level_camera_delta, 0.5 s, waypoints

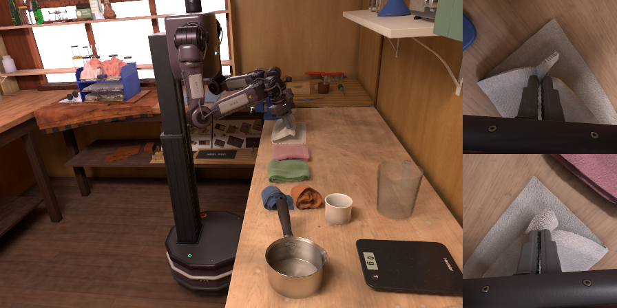R 225 557 1485, 33 94 -4, -78 25 -57, 2. L 254 559 1697, 33 94 -4, 58 -23 -78, 4. Base. Camera 1514, -3 42 91, 100 7 0

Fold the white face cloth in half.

R523521496501499508498 L523520497501501509496 B500500500
